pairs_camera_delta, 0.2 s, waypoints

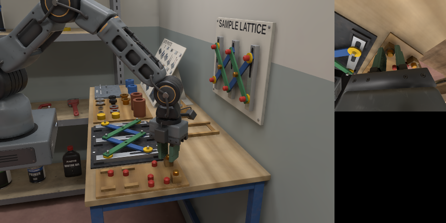R 4 122 822, 0 94 34, 85 18 -49, 24. Base. Camera 440, 0 -94 -34

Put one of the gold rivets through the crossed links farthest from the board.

position x=+0 y=+0 z=+0 grip=-24 | base forward=+0 left=+0 turn_left=+0.0
